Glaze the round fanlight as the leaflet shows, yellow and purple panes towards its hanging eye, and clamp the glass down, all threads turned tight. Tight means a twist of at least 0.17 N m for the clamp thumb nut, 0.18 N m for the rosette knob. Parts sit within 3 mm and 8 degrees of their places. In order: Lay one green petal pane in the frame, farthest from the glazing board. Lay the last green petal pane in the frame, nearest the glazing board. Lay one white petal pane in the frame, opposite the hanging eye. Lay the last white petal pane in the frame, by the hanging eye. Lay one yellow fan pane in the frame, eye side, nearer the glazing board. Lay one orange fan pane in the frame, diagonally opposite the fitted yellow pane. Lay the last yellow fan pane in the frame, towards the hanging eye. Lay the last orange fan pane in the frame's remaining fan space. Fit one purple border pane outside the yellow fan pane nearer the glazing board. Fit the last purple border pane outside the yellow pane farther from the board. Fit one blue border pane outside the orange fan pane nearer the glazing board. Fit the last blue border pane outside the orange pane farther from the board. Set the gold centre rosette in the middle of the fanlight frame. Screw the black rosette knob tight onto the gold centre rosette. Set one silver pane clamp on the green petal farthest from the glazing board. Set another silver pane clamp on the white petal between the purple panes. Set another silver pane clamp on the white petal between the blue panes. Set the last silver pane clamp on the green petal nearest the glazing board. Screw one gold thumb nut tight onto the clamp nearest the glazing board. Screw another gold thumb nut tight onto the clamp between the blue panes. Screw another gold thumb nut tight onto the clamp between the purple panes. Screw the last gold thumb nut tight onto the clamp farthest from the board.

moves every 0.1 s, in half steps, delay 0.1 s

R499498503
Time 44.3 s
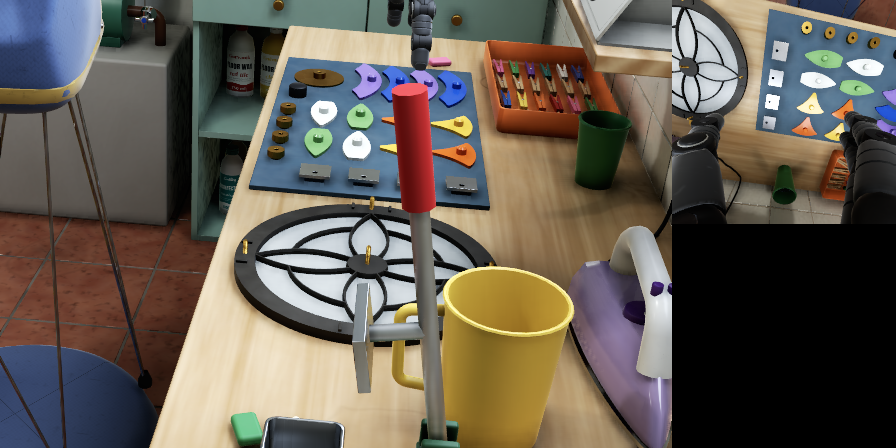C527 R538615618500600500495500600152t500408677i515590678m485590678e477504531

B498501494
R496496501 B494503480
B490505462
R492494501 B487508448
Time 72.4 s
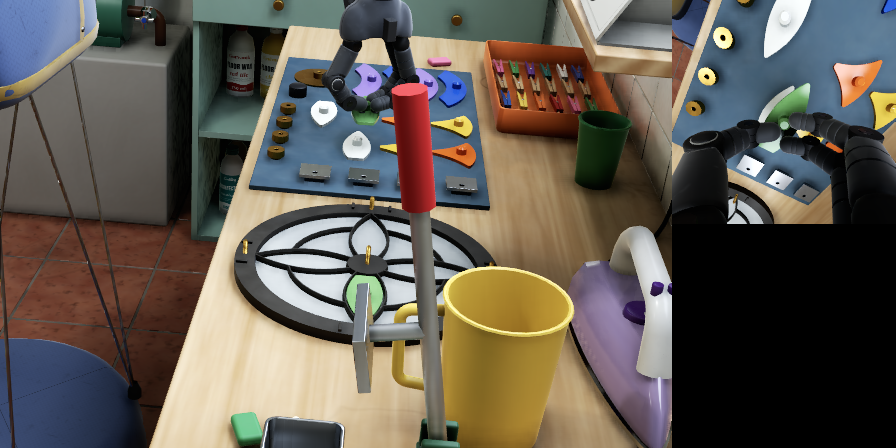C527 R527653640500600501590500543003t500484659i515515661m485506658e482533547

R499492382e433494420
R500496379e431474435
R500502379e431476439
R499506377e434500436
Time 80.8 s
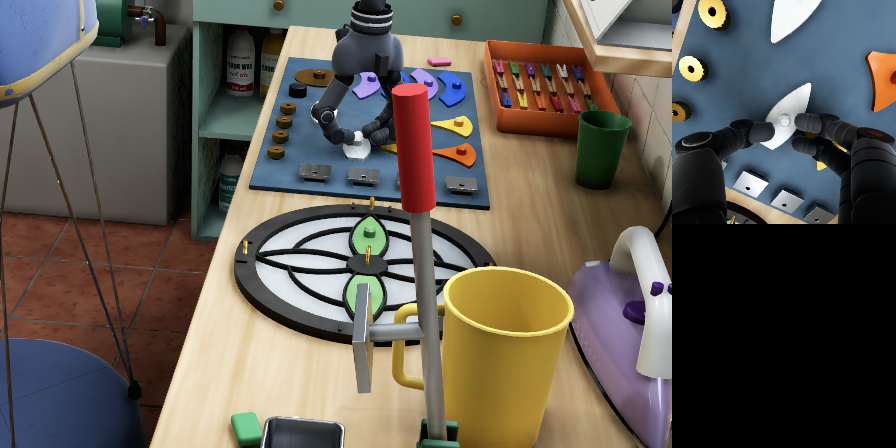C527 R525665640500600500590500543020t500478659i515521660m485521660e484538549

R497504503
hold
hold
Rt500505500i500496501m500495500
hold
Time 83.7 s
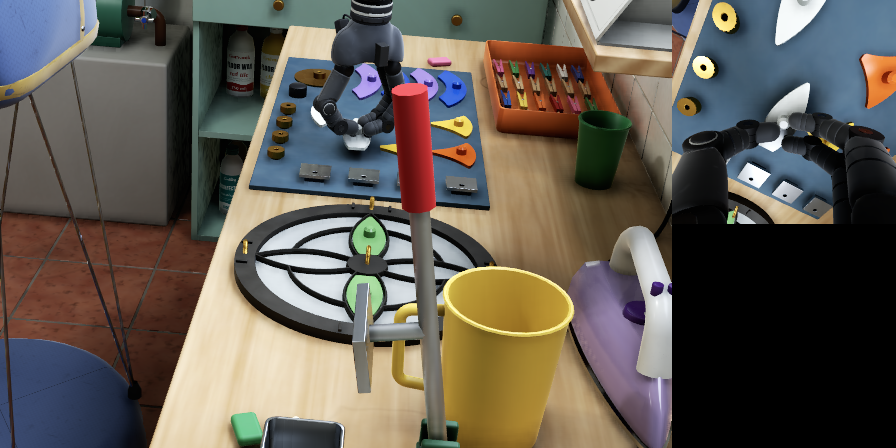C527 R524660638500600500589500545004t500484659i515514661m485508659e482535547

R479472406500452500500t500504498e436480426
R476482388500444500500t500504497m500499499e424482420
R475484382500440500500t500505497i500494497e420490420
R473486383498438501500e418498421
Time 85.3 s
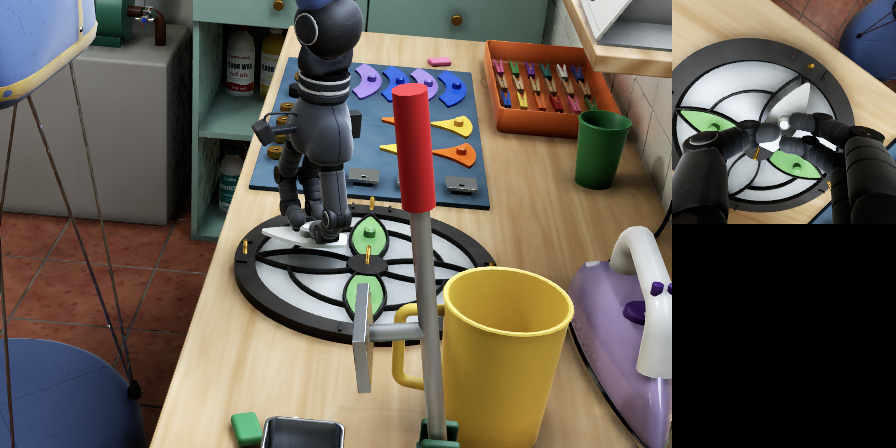C527 R507660552500600501460499592003t500484659i515515661m485505658e422536497

R499512503t500504498i500494497m500502501
Rt500503498
Ri500494498
hold
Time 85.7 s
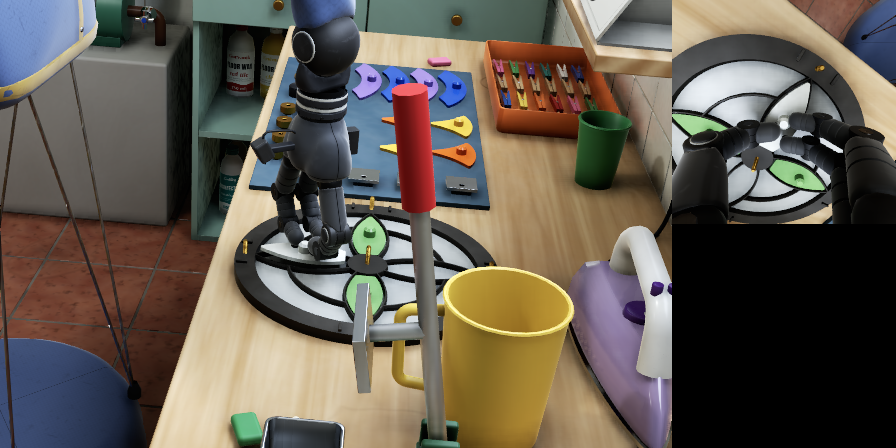C527 R507664551500600500459500591003t500484659i515514661m485506658e423538497

hold
hold
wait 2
R498500501500502500500
R498502501
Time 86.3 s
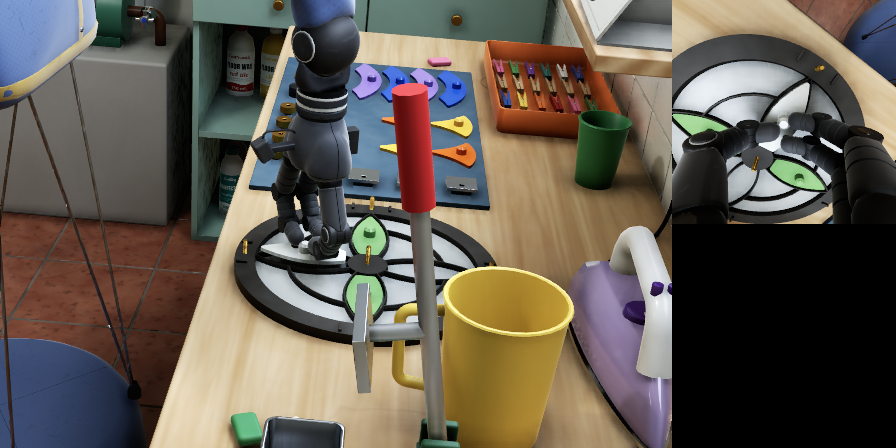C527 R507664551500600500459500591004t500484660i515514661m485507659e423538497

R499506503500502500500
R497508503500502500500e502520495
R497508503e498528490
R498506501e499528492
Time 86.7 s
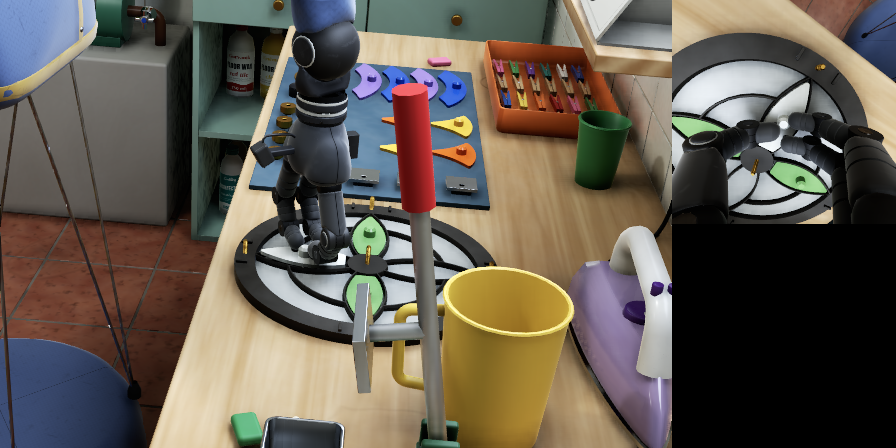C527 R507665551500600500460500592004t500484660i515514661m485507659e423539496

R501502502e499522494
R499500503e498512496
Rt500504498i500494497
hold
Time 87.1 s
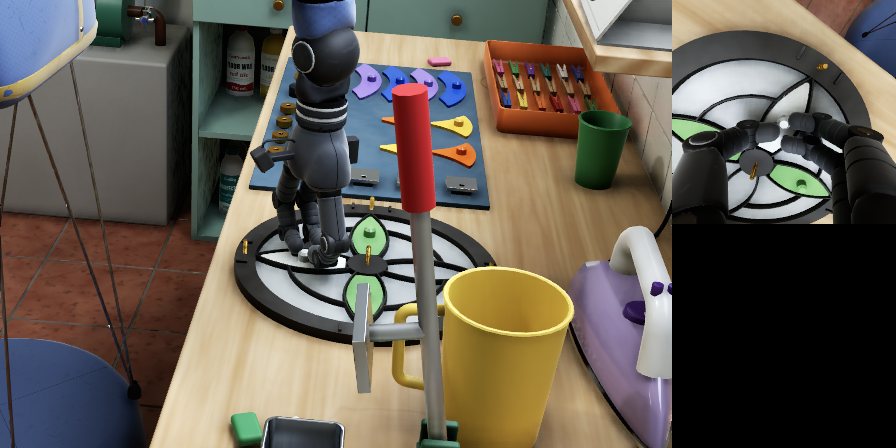C527 R507667551500600500460500592004t500484659i515514661m485507659e423543495

hold
R499500503t500503498i500495497
Rt500501499i500498499
Rt500499500i500501500m500501500
Rt500498500i500502500m500503500
Rt500496500i500504500m500504500
Rt500495500i500505500m500505500
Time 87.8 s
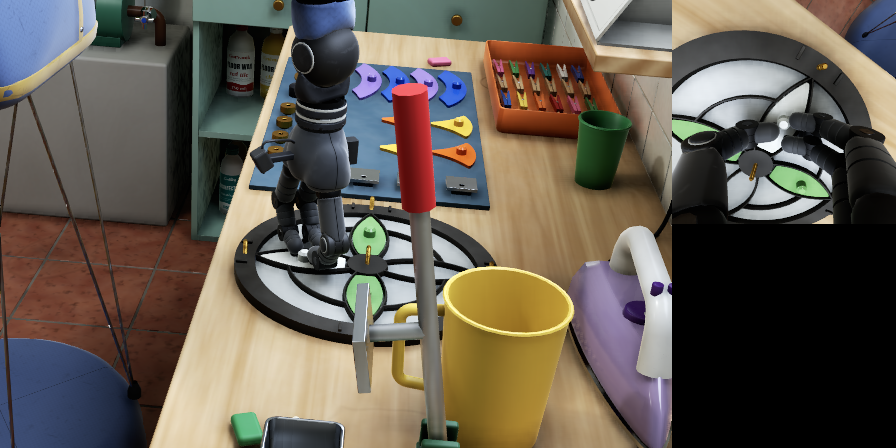C527 R507667551500600500460500592007t500483659i515515661m485508659e423543495

Rt500494500i500507500m500511501
Rt500497499i500504499
hold
Rt500501500
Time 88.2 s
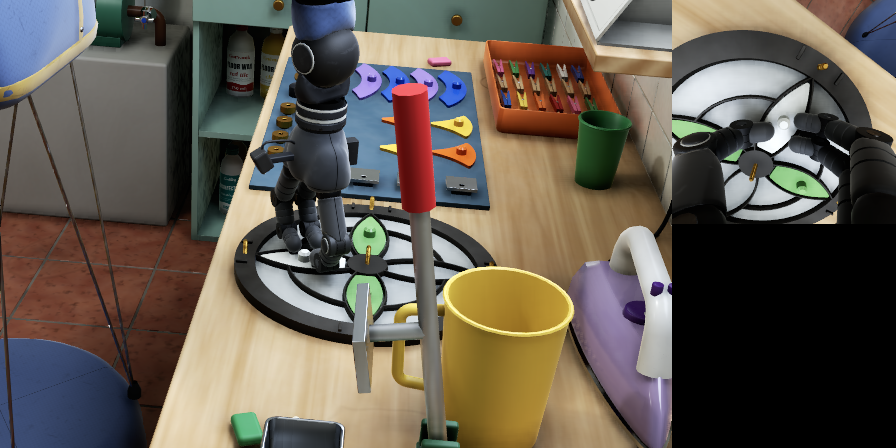C527 R507667551500600500460500592020t500477659i515521660m485518659e423543495

hold
Ri500499500
Rm500501501
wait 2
R499486503
R497476503
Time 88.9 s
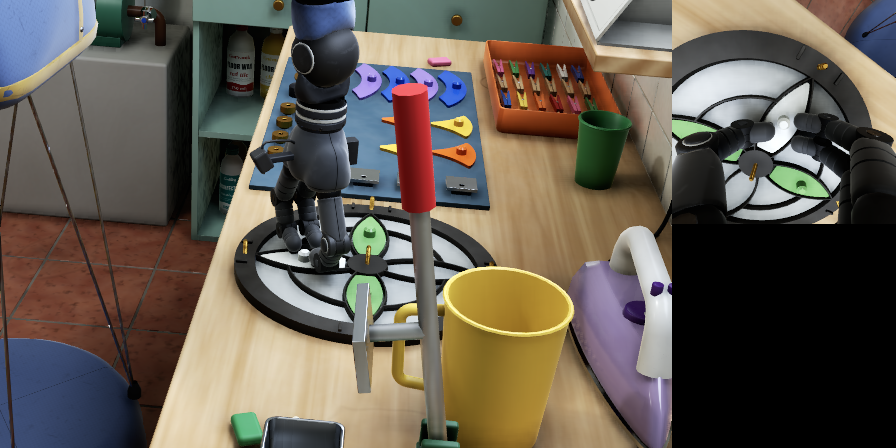C527 R507667551500600500460500592019t500478659i515520660m485520660e423543495

R498460505
R498448514
R502450543500496500500e515474513
R502462573500494500500e538470527
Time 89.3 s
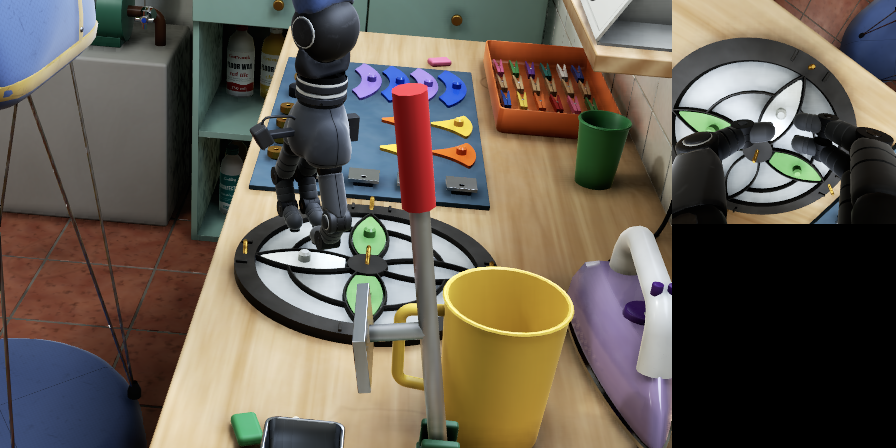C527 R507659553500600500460500592020t500478659i515520660m485520660e422541495

R504474601498492501500e557472534
R505482618501490502500e573478544
R506486629501488502500e579480548
R504488630502488499500e580482556
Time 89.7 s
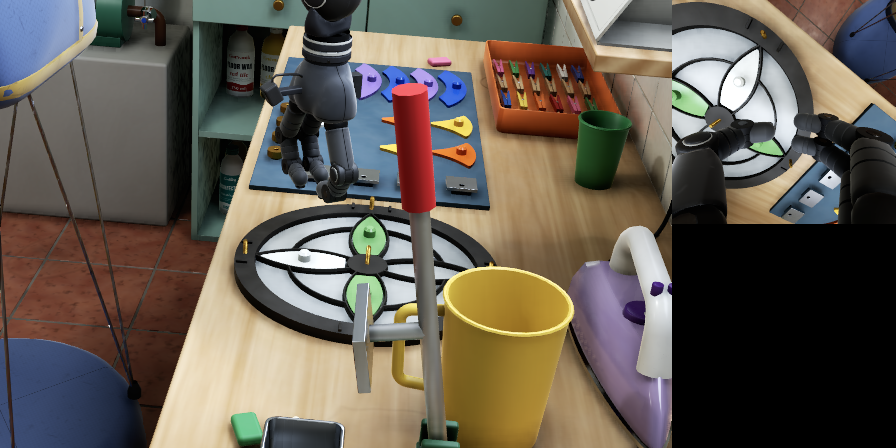C527 R508654575500600500454500589020t500478659i515520660m485520660e433533503

R504488630502488499500e580480560
R502488631503488501500e583484568
R505488632503488501500e582486570
R506492629502488499500e579490574
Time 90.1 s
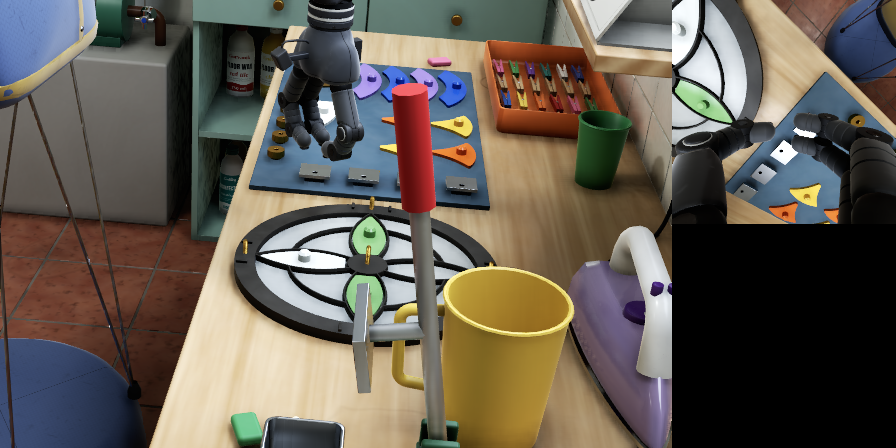C527 R509652603500600500447500585020t500478659i515520660m485520660e452528517

R505498627502488499500e580496580
R504504630502488499500e581500586
R504506630502488499500e579502592
R505506632502488499500e575506593
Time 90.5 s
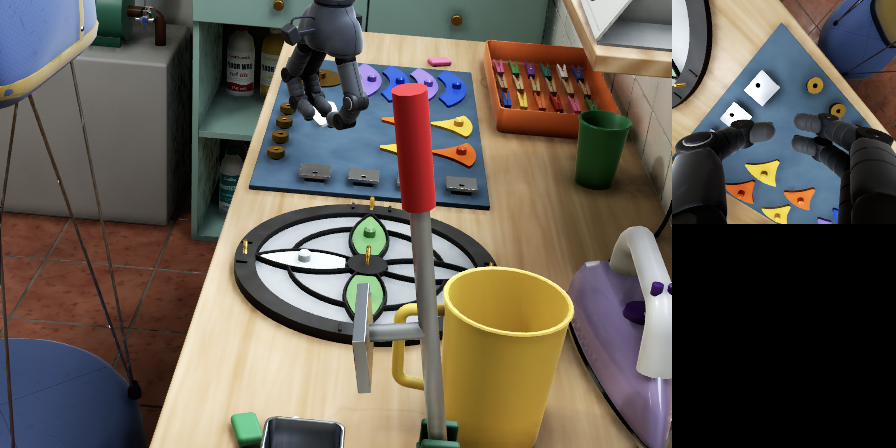C527 R510652630500600499440500580020t500478659i515520660m485520660e470525536

R504508630503488501500e571508599
R505510627503490501500e564510598
R503510624502490499500e559510601
R503512617502490499500
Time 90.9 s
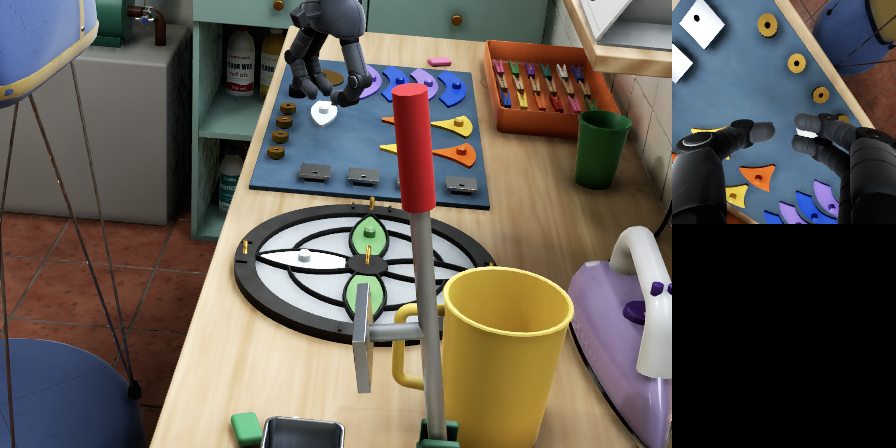C527 R512655657499600500433500575020t500478659i515520660m485520660e485525559

R501518594502492499500
R501524561502494499500
R501524530
R500518511
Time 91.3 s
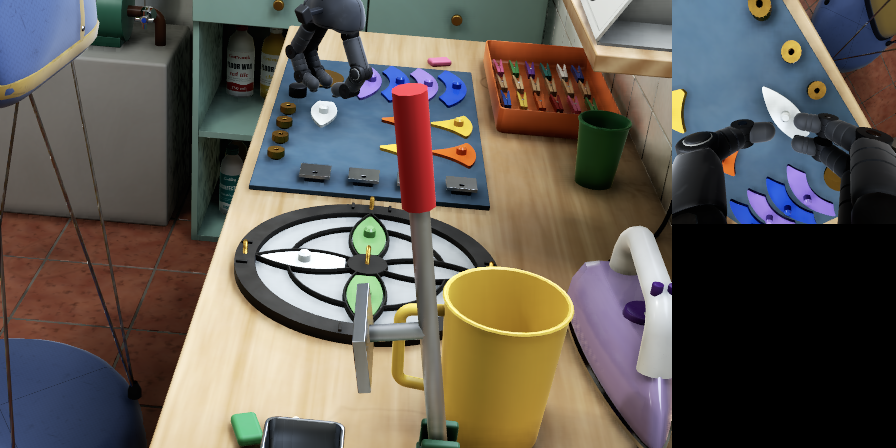C527 R512659674499600500429500571020t500478659i515520660m485520660e495529576

R499508503
hold
hold
hold
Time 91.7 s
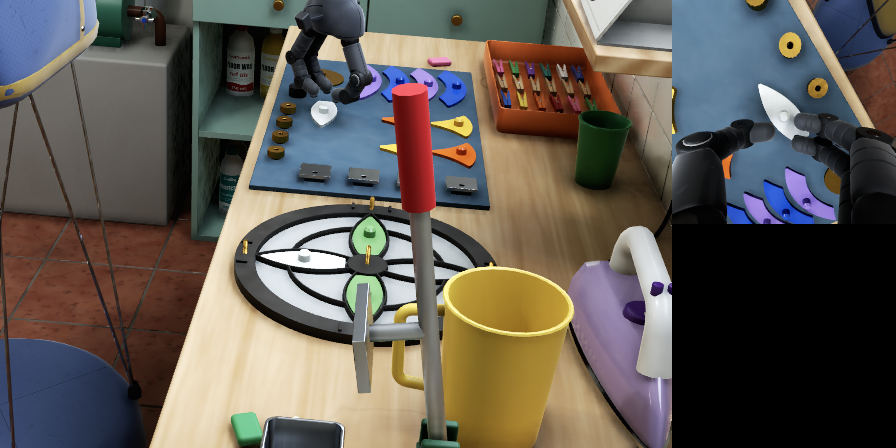C527 R512661675500600501429499571020t500478659i515520660m485520660e496531577

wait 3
R498502501
R498506501
R496514502
R497518503499498498500
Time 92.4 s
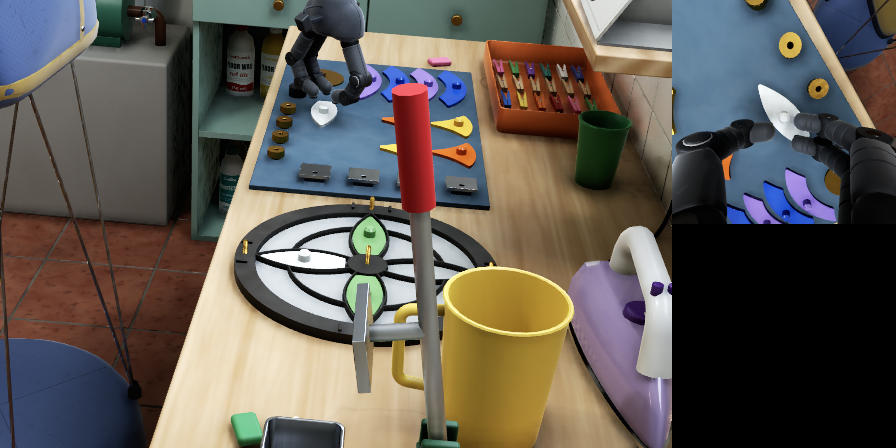C527 R512662674500600501429499571020t500478659i515520660m485520660e496532577

R499518503e505508506
R499514503
R499508503
R496504502
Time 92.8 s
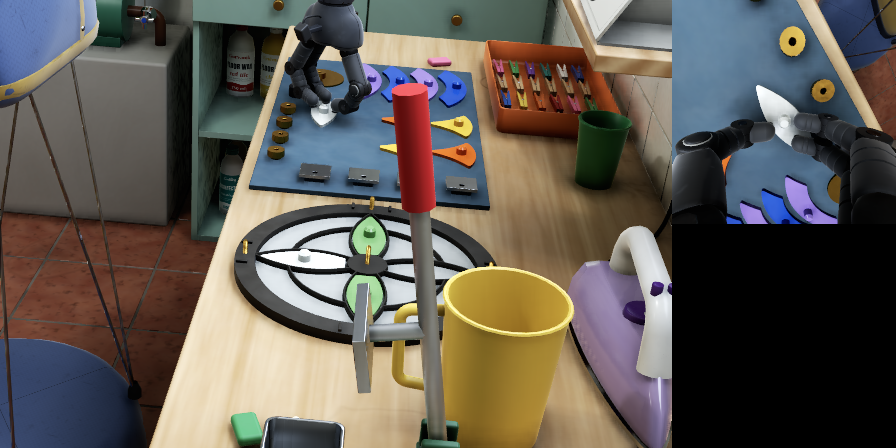C527 R512666674500600500429500570020t500478659i515520660m485520660e497533578

hold
R499498503
Rt500504500i500496500m500496500
Rt500505500i500495500m500495500
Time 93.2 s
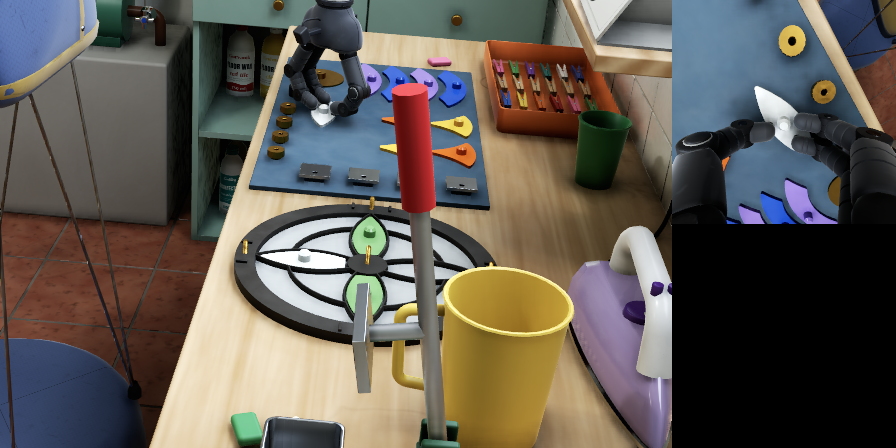C527 R512667674500600500429500570019t500478659i515520660m485520660e497534578

Rt500505500m500495500
Rt500504500i500495500m500495500
Rt500503500i500495500m500495500
Rt500498500i500499500m500495500
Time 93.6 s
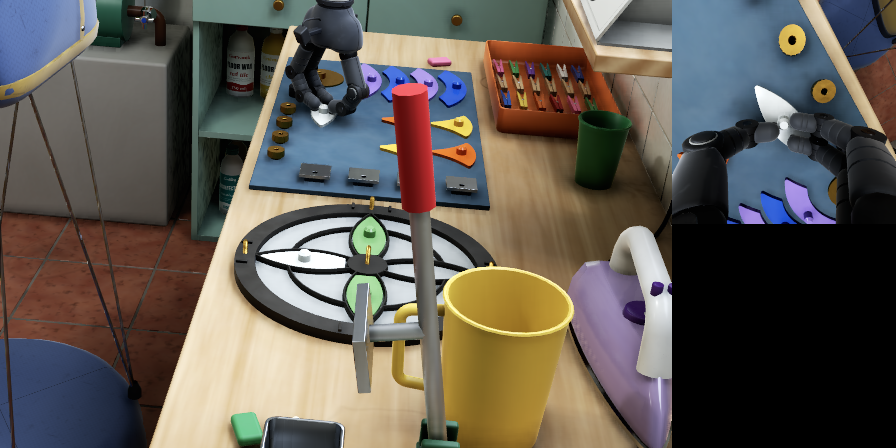C527 R512667674500600500429500570009t500483659i515515660m485514660e497534578

Rt500498499i500501500m500495500
Rm500495500
Rt500503499i500497499m500499499
Rt500506498i500495498m500499498
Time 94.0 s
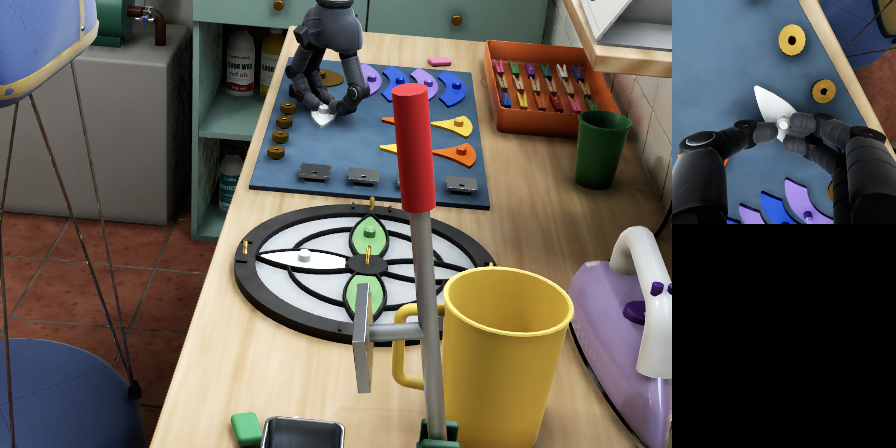C527 R512667674500600500429500570008t500482659i515516660m485509660e497534578

Rt500508497i500493497m500498497
hold
hold
Ri500493497
Rm500499500
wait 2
R499496503
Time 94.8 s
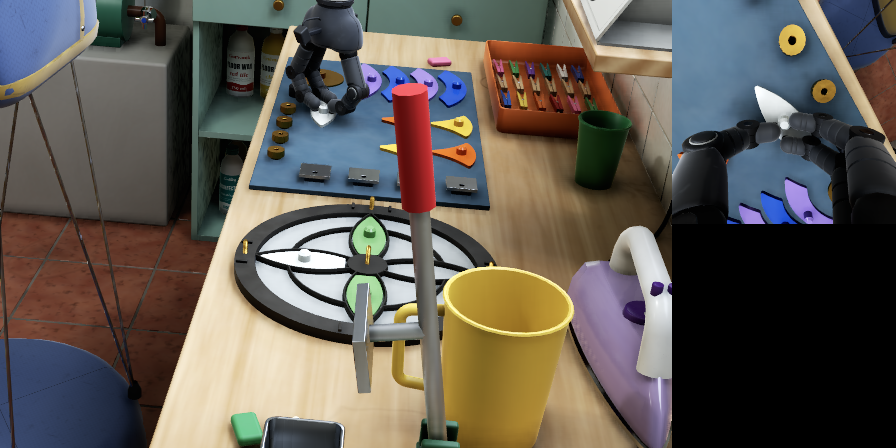C527 R512667674500600500429500570004t500484659i515515660m485506658e497534578

R499492503
R498482501
R497470499
R500458491498496501500
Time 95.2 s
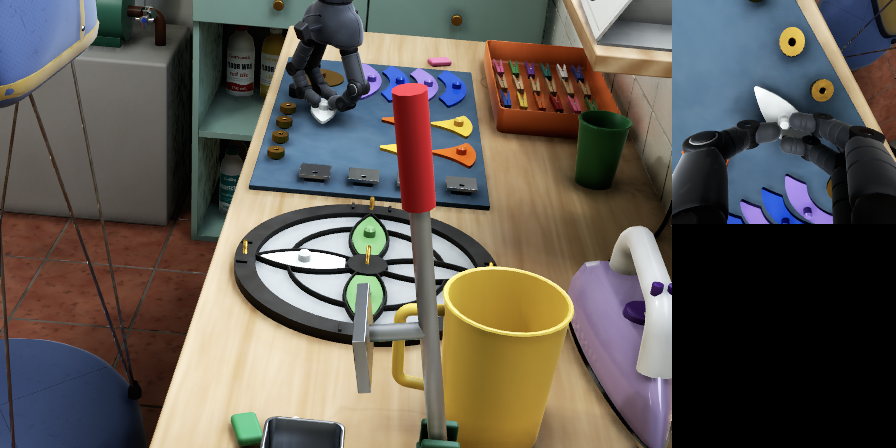C527 R512664674501600500428500570003t500484659i515515661m485506658e497533578

R504452479498492501500
R513458450500482500500
R518470419500472500500e459476429
R525482394501464502500e451478417
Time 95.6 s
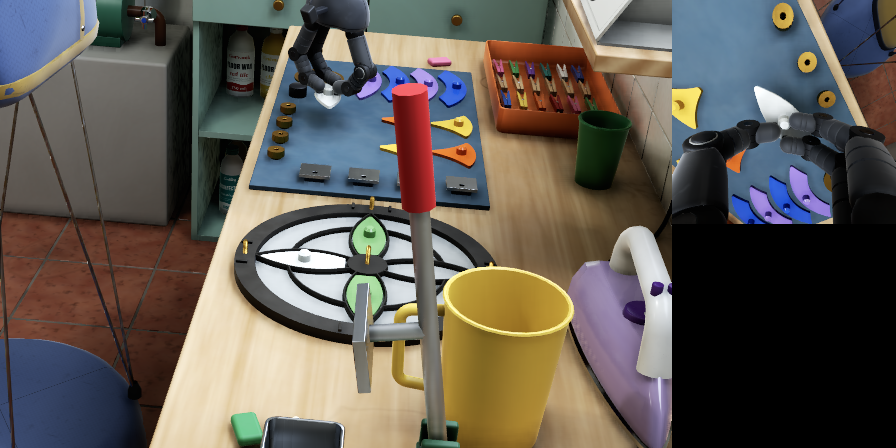C527 R514656667500600500422500563003t500484659i515515661m485506658e492527572

R527486385500458500500
R529488384500456500500
R527488385498458501500
R528488382498458501500e443486427
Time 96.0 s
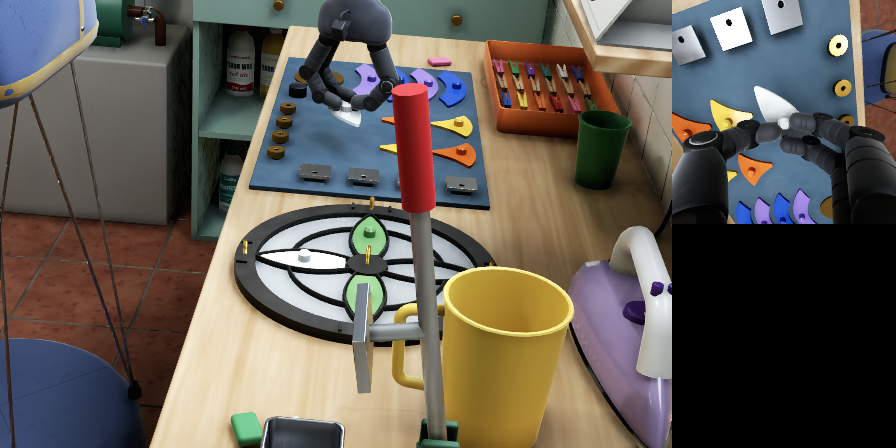C527 R520653642500600501407500536003t500484659i515515661m485506658e481523553

R527488385499458498500
R526488383499458498500
R526492383497458499500e449498440
R530498381497458499500e453498449
